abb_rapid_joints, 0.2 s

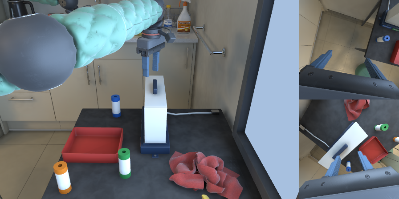R joints 102 10 -96 78 -77 88 -75, 826 156 1073, -1 -1 -100, -60 -80 1, 53. L joints 32 107 -31 127 94 -68 27, 552 574 1060, 30 0 -95, -4 -100 -1, 101. Torso joints 634. Camera 744 -678 1416, 8 87 -48, 100 -9 0
T_ROB_R: MoveAbsJ [102.4,9.7,-96.5,78.5,-77.2,88.4,-75.1], vmax, fine, tool0;
T_ROB_R: g_MoveTo 53.0;
T_ROB_L: MoveAbsJ [32.2,106.7,-31.3,127.0,93.8,-67.5,27.3], vmax, fine, tool0;
T_ROB_L: g_MoveTo 101.0;
Set_torso [633.8];

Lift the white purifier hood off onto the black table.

T_ROB_R: MoveAbsJ [101.5,7.5,-97.0,75.7,-78.0,87.1,-70.8], vmax, fine, tool0;
T_ROB_L: MoveAbsJ [28.7,99.4,-25.6,125.1,89.0,-73.1,29.8], vmax, fine, tool0;
